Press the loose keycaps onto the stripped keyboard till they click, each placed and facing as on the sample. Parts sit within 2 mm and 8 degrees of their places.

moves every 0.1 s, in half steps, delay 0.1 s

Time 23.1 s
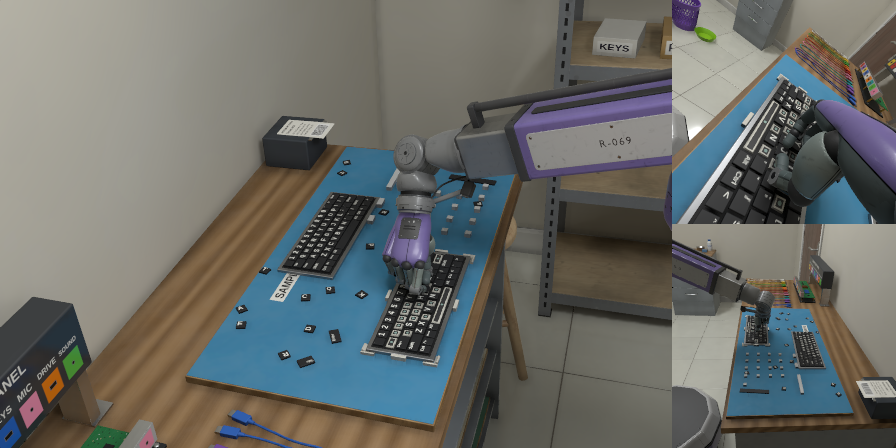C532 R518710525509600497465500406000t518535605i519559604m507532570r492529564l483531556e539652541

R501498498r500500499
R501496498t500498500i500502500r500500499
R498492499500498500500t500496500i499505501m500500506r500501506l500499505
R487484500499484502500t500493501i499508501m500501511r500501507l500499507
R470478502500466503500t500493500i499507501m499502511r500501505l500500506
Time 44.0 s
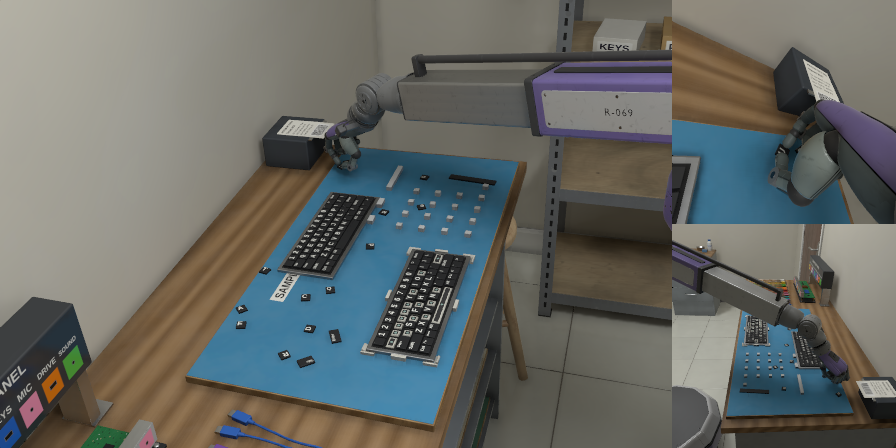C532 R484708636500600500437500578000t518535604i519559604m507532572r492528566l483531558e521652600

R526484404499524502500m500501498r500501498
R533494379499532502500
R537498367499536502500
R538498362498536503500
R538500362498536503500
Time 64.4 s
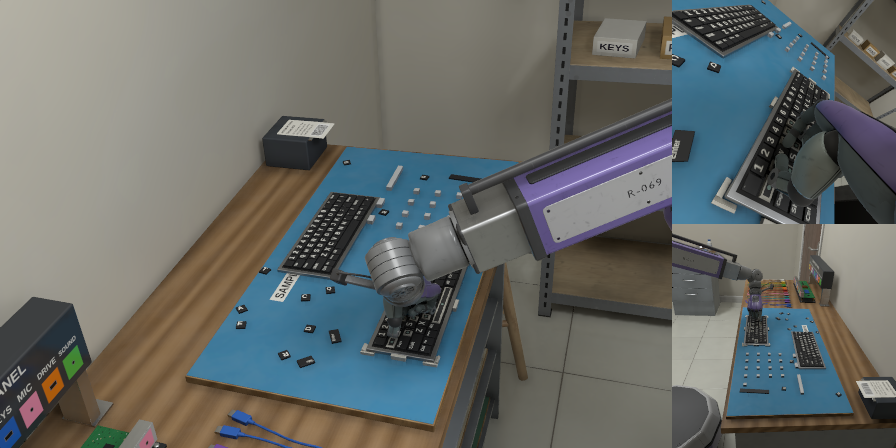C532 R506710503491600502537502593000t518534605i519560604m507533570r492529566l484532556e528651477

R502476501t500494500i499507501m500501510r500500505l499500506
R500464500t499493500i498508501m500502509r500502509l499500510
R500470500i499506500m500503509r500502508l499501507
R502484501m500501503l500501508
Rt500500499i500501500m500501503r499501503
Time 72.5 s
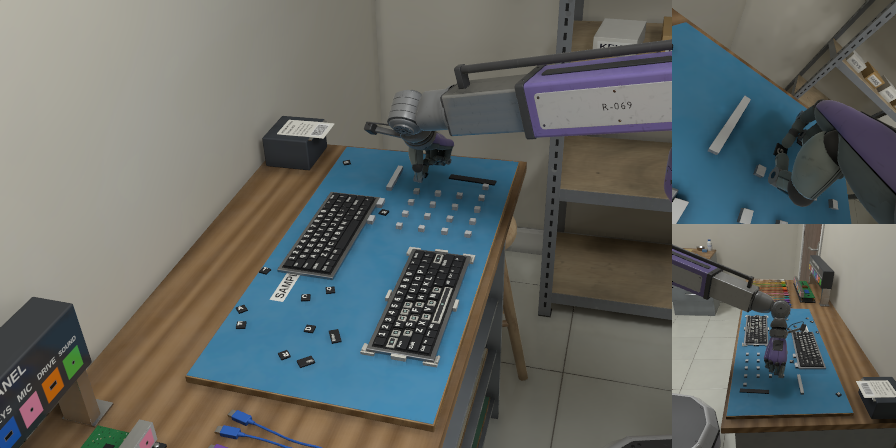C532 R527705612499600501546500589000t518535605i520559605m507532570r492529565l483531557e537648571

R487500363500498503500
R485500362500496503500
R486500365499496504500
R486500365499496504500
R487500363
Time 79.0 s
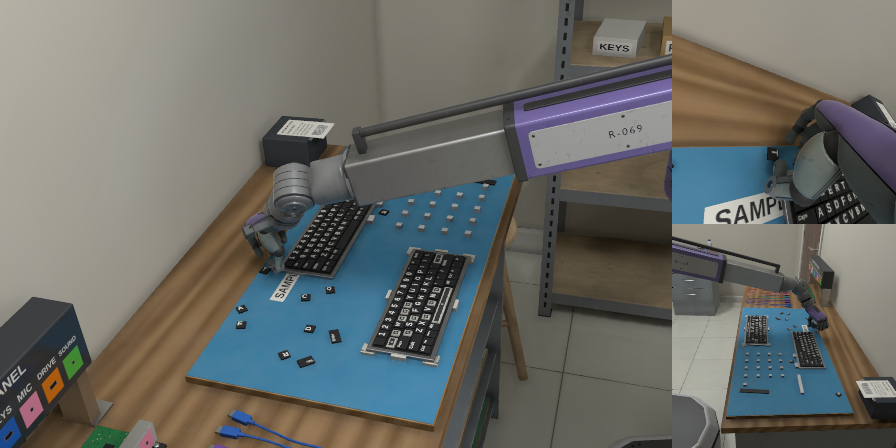C532 R449709550500600500442500582009t517528604i517568605m506536587r492531578l482532570e492651526

R500520500i500495500
R502510501i501495499
Rt500502500i501495499
Rt500503500i501495499
Rt499504499i500495499
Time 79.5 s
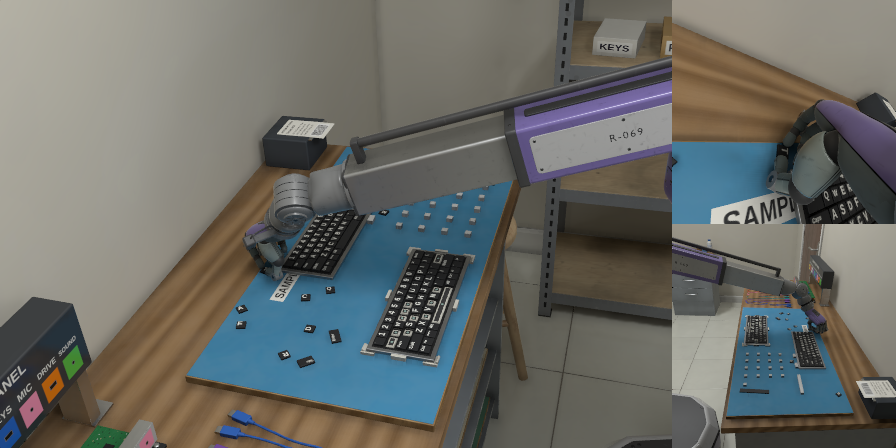C532 R448713550500600500442500582001t518532604i519561604m506536587r492531578l482532570e491656526

Rt500501499i499500500
Rt500501498i500498498m500500499r500500498l501500499
Rt501503498i501497498m500498496r500499496l501499497
R502498501t500503498l501499496
R502490501t500503499i501496499m500498496r500499496l501499496
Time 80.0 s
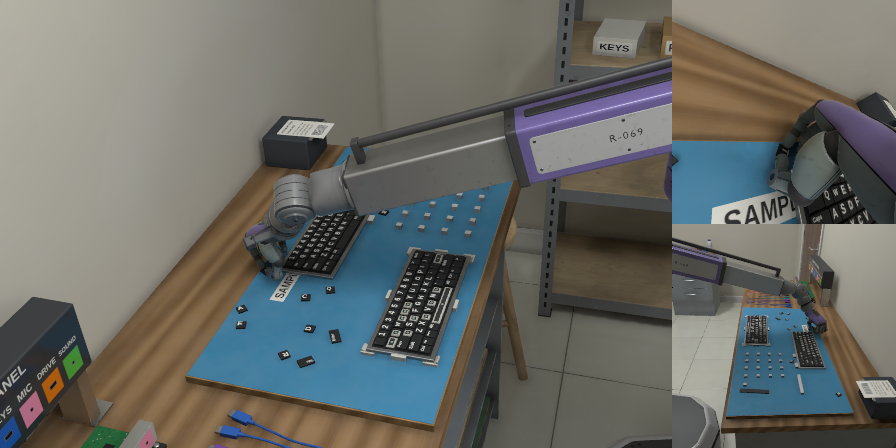C532 R448713550500600500442500582000t518534604i519559603m506535585r492531576l482531568e491656526

R500484500m500498496r500499496l501499496
R500476500t500504498i501494498m500498496r500499496l502500496
R503472500m500499496r500499496l501500496
R503478500m501499496r500499496l501500496
Rm501499496r500499496
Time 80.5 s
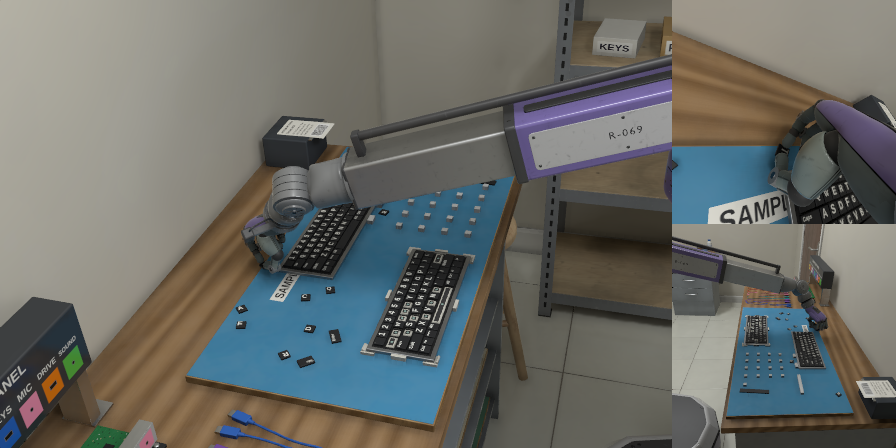C532 R448709550500600500442500582000t518535604i520559604m506533579r492529571l484531562e491653526

Ri500494496m500499496r500499496l500500497
Rm500499496r500499496
hold
R511492496502490501500t499504497m500500497r500500497l500501499
R527482488500474503500
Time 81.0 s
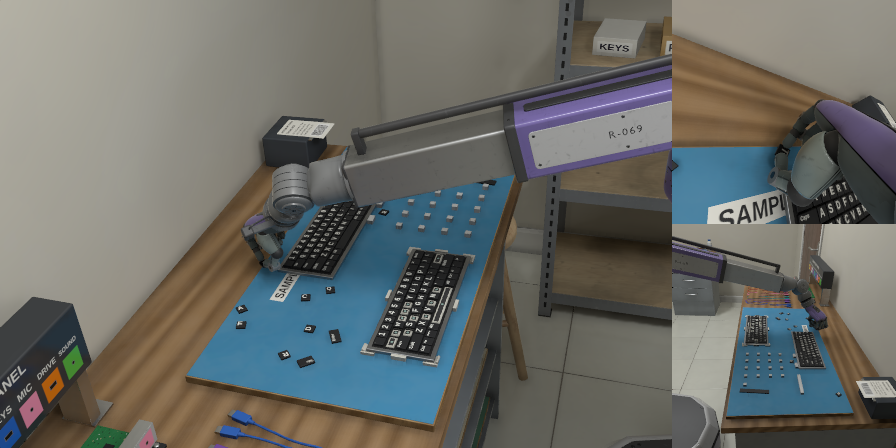C532 R448708550500600500442500581000t519535605i519559604m507531573r492528566l483531558e491652526

R551478476499452502500
R574484464496432502500i501494497m500501498r500501498l501500500
R590494453496416502500
R598498449496406502500
R600498449496402502500
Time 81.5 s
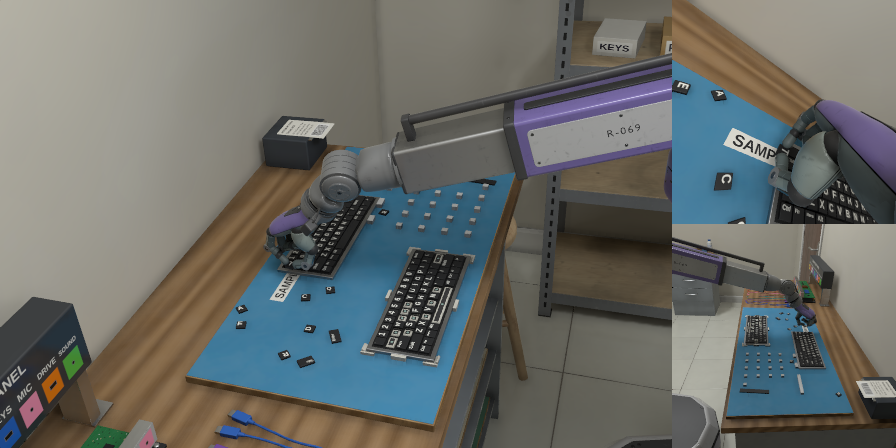C532 R463706542500600498410500543000t518535605i519559604m507532570r492529564l483531556e511649528

R600496449494400501500
R599496447493402499500
R597498446493402499500
R598498445491400498500
R598498445492400497500
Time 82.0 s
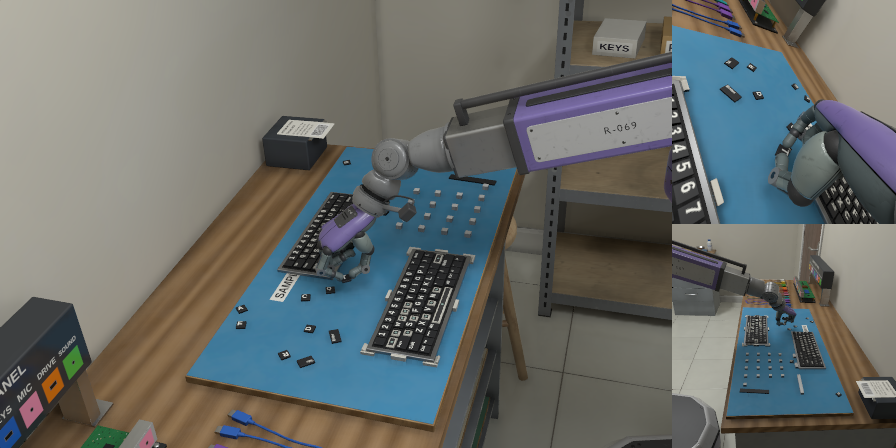C532 R487705529502600496407500464000t518535605i519559604m507532570r492529564l483531556e532648537

R593500448494406495500
R583506455495416496500
R568512464495430496500
R552512472496448495500
R533512483496466495500
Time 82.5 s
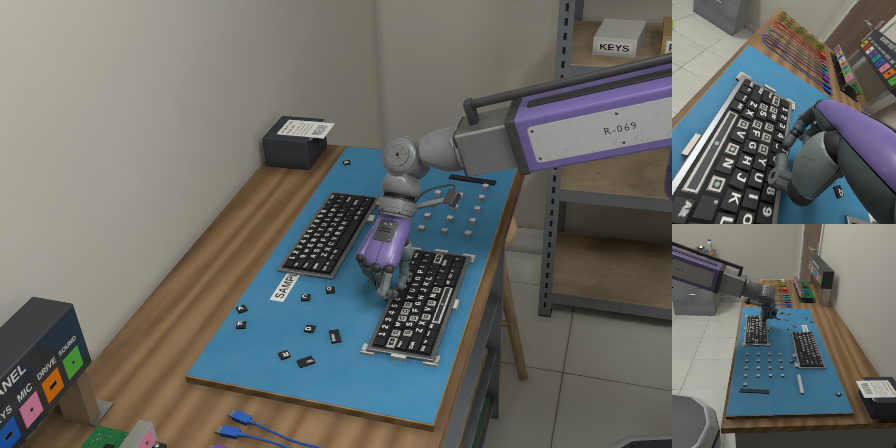C532 R507707518506600496452500412000t518535605i519559604m507532570r492529564l483531556e537649538

R516512492498484496500
R506512499
R503510500
hold
R500502500
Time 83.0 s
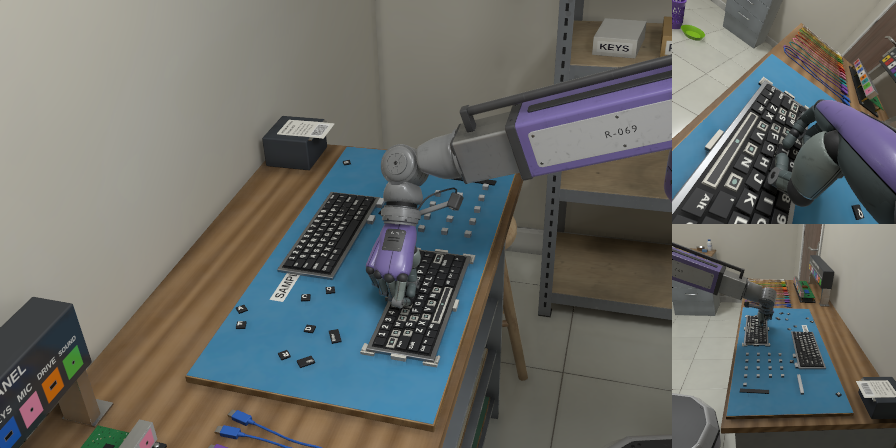C532 R510710516509600496461500408000t518535605i519559604m507532570r492529564l483531556e536652538

hold
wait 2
R502498501503500500500t500502498i501497498
Rt499500500i500501500r500500501
R501498498503498500500t500499500r500500501
Rr500500499
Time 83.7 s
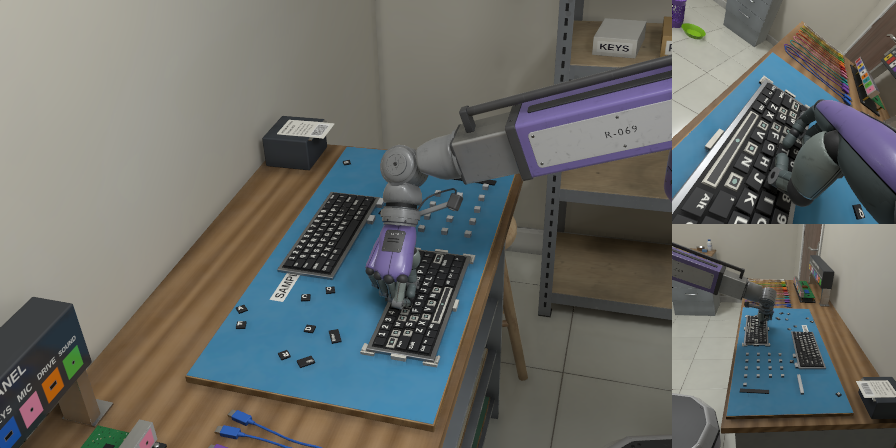C532 R510710516509600497461501408000t518535605i519559604m507532570r492529564l483531556e536652537

R500496500t500497500i499503501m500500503r500500502l500500502
R498492503500504500500t500495500i499506501m500501507r499501505l499500506
R484482511500518500500t500492501i499509501m500500509r499501506l499500510
R467474520500534503500m499502510l500500506
R443476532504556505500t499497499r500501503l500500506
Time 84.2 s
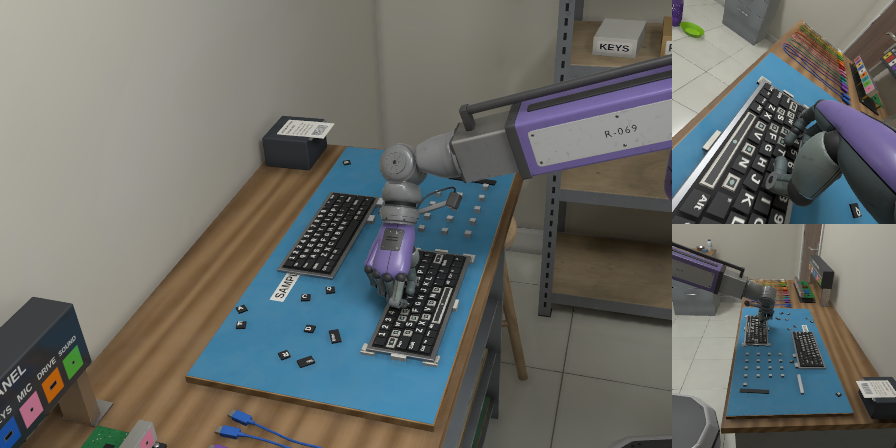C532 R509708517509600498458502409005t518529605i518566605m507533576r492529570l482531562e535650537

R425486541505576506500m499503507r500501503l500500505
R413494547505588506500m500501503r500501503
R411498550504590508500m500501503r499501503l500501502
R416502546507584508500m500501502r499501503l501501502
R427504539508574506500
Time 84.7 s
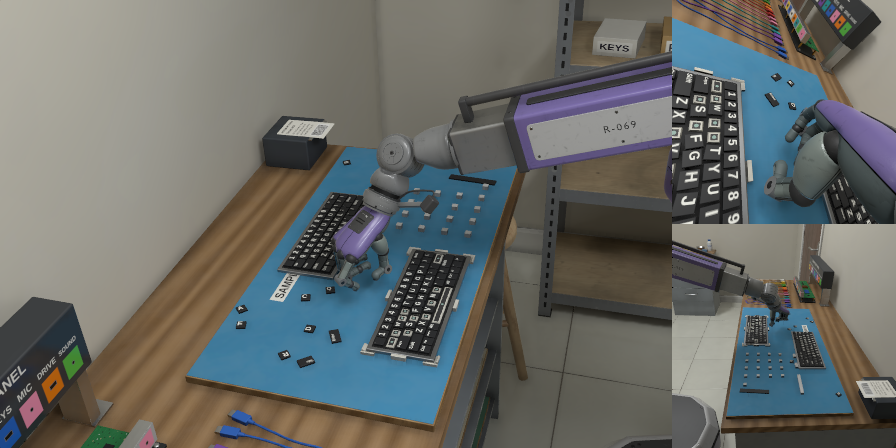C532 R491705526504600497414502450011t517526604i518570606m506535585r492531576l482531568e534648538

R442506529506558505500l500501502
R457508523505542504500
R477506513503524502500l500501501
R491502505
hold
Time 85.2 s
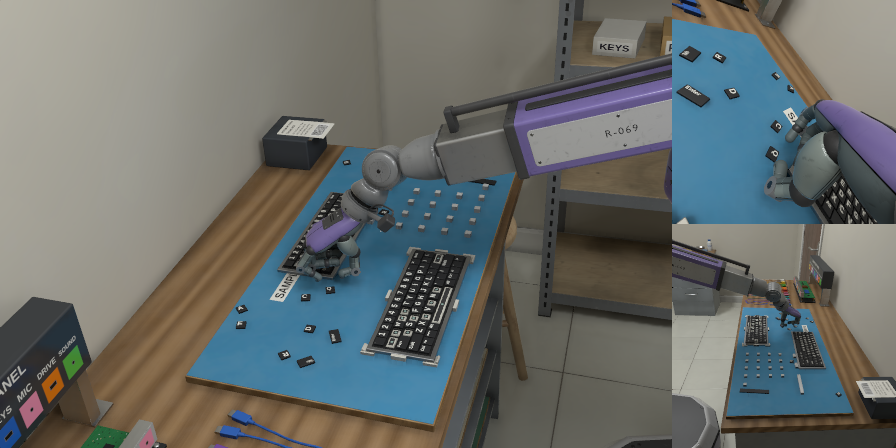C532 R478707533501600499400501492011t517526604i518570606m506536586r491532578l481532570e528649533

R503498500502500501500
R503498500
hold
R501508498t500503500i500496499
R502524497500496500500t500505500i500495499
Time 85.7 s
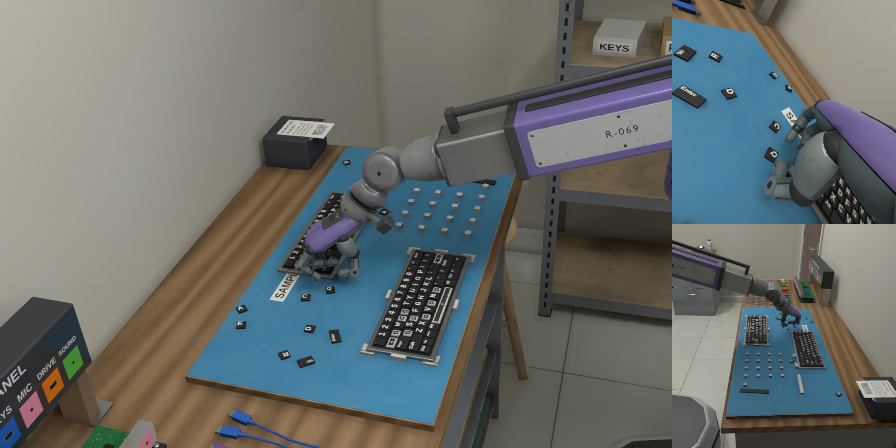C532 R478707533500600500400500493011t517526604i518570606m506536586r491532578l481532570e528649533

R501532496i501495499
R501528498i501495499
R501516498i501495499
Rt500501500i500496499
Rt500502500i500496499
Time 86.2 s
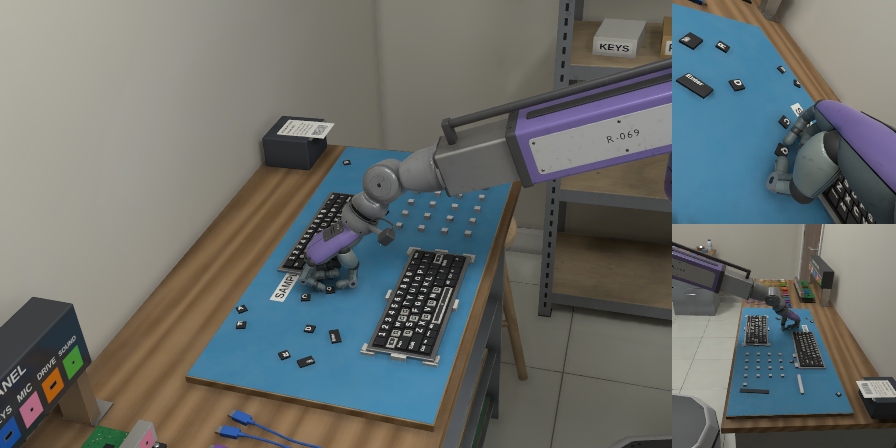C532 R478713533500600500400500491003t517531604i519563604m506536586r491532578l481532570e528654533

R502500501t500503500i500496500
Rt501504500i501496500
Rt501500500i500499500
Rt501502498i500498499m500500498r500499498l501500499
Rt500503497i500497498m500498496r501499496l502499496
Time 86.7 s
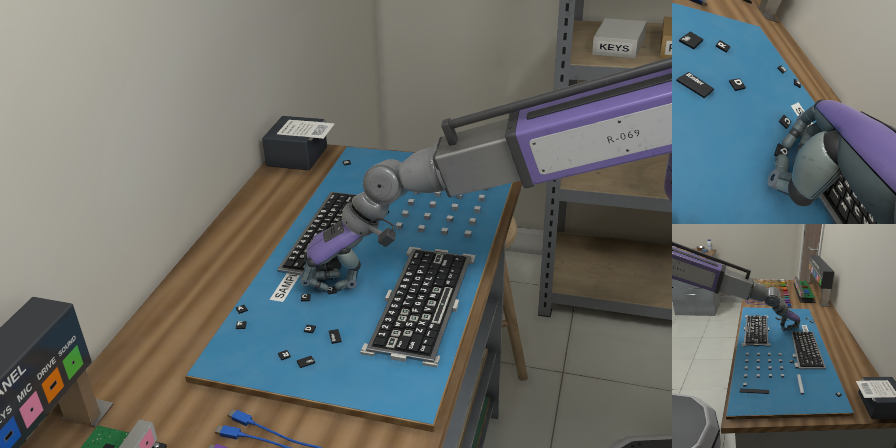C532 R478713533500600500400500491000t517533604i519559604m506536586r491532578l481532570e528654533

R502496501t500505498i501496498m500498496
R500490500m500498496r500499496l502499496
R500480500t500505497m500498496r500499496l501499496
R500472500i501495497m501499496r500499496
R502474501t500504497m501499496r500499496l501500496
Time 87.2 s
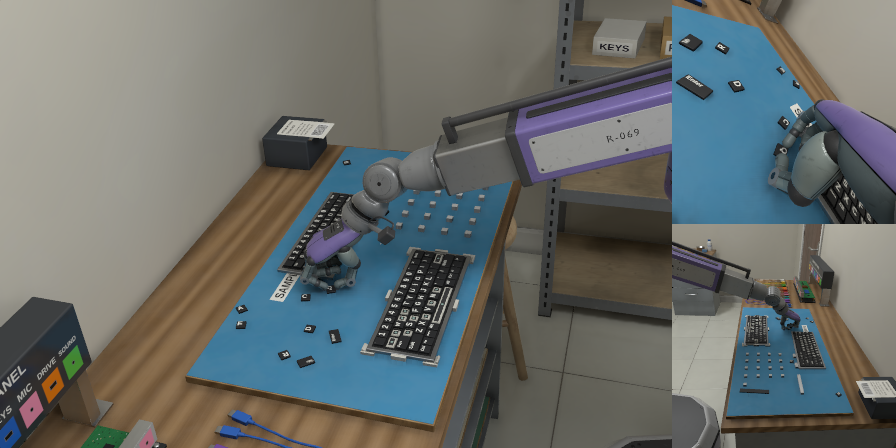C532 R478711533500600500400500491000t518535604i519559604m506533581r492530574l483531565e528653533

Rm500499496r500499496l501500497
Rm500499496r500499496l501500497
Rm500499496r500499496l500500497
hold
R504496498500498500500m500500497r500500496
R512486484497484500500
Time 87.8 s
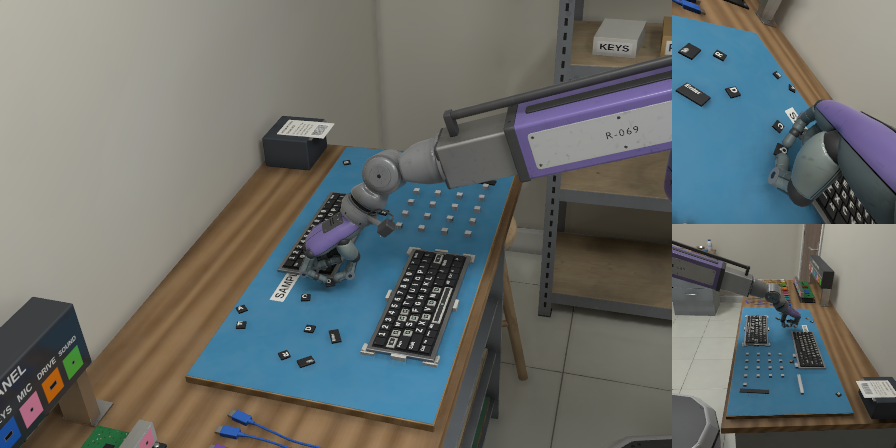C532 R478708533500600500400500491000t518535604i519559604m507532574r492529567l483530558e528650533

R527478465497468500500
R547482443496446499500m500501498r500500497l501501499
R563490422494426498500
R572496407492412497500
R575498404492408494500
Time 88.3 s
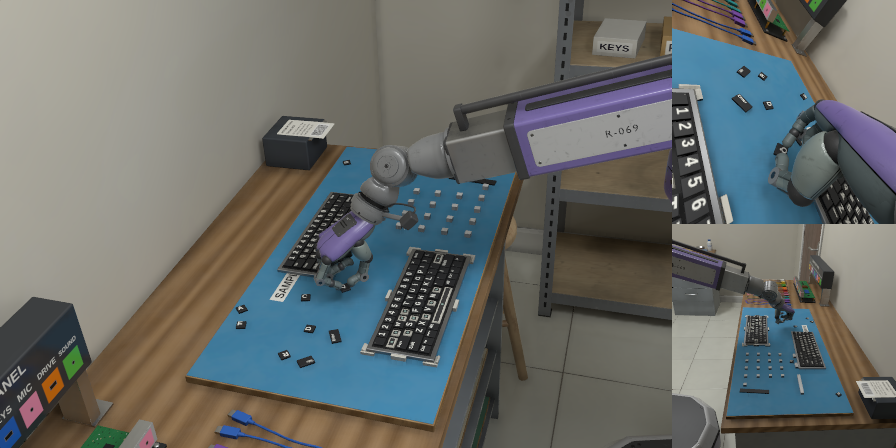C532 R486705522501600498409500459000t518535604i519559604m507533571r492529564l483531556e532648532

R570504410492412494500
R560508422493424492500
R547512440495440494500
R535512454496456495500
R521514476498476496500
